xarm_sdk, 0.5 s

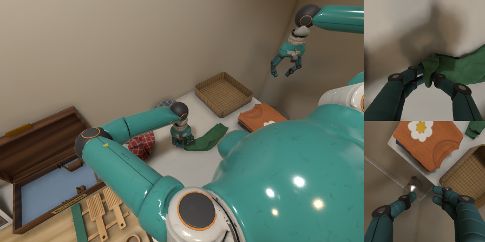R 328 -438 1032, 0 -1 -100, 71 70 -1, 32, tips 0 -25 145, 12 24 147, -12 24 147. L 380 79 832, 1 2 -100, -50 -87 -2, 3, tips 0 17 145, 12 -4 147, -12 -3 146. Base. Camera 1 254 1545, 55 -27 -79, -53 -85 -8
right.set_servo_cartesian([328.2, -438.0, 1031.8, -179.2, 0.4, 134.7])
right.set_gripper_position(212)
right.move_thumb(0.0, -24.8, 145.2)
right.move_index(11.5, 23.8, 146.6)
right.move_middle(-11.5, 23.8, 146.8)
left.set_servo_cartesian([379.6, 79.3, 832.2, -178.7, 0.0, -29.9])
left.set_gripper_position(21)
left.move_thumb(0.0, 16.5, 145.1)
left.move_index(11.5, -4.0, 146.6)
left.move_middle(-11.5, -3.4, 146.4)
base.move(0.0, 0.0, 0.0)

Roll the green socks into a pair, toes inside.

right.set_servo_cartesian([327.9, -438.5, 1031.8, -179.3, 0.4, 134.7])
right.set_gripper_position(211)
right.move_thumb(0.0, -24.9, 145.2)
right.move_index(11.5, 23.4, 146.7)
right.move_middle(-11.5, 24.3, 146.9)
left.set_servo_cartesian([353.0, 28.2, 860.5, -155.0, 0.3, -25.9])
left.set_gripper_position(0)
left.move_thumb(0.0, 5.7, 141.2)
left.move_index(11.5, 4.4, 142.4)
left.move_middle(-11.5, 3.2, 143.5)
base.move(-0.1, 0.0, 0.0)
